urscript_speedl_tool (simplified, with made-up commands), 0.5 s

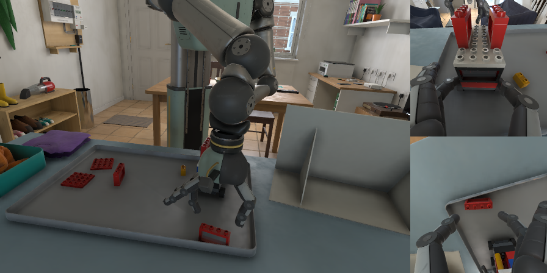R 46 329 398, -2 100 0, -94 -2 33, 73, tips 0 -46 145, 23 103 129, 0 45 147, -23 100 132. L 59 362 673, -20 43 -88, -96 7 26, 58, tips 0 40 145, 23 -77 145, 0 -36 147, -23 -78 145. Base. Camera 410, 2 38 92, 100 -6 0

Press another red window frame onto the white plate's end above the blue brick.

right: speedl(in_tool([0.015, 0.008, 0.058, 0.00, -0.01, 0.05]), a=5)
right: rq_move(106)
right: set_thumb([0.000, 0.000, 0.000])
right: set_index([0.000, 0.000, 0.000])
right: set_middle([0.000, 0.000, 0.000])
right: set_ring([0.000, 0.000, 0.000])
left: speedl(in_tool([0.000, 0.000, 0.000, 0.00, 0.00, 0.00]), a=5)
left: rq_move(168)
left: set_thumb([0.000, 0.000, 0.000])
left: set_index([0.000, 0.000, 0.000])
left: set_middle([0.000, 0.000, 0.000])
left: set_ring([0.000, 0.000, 0.000])
set_base([0.000, 0.000, 0.000])
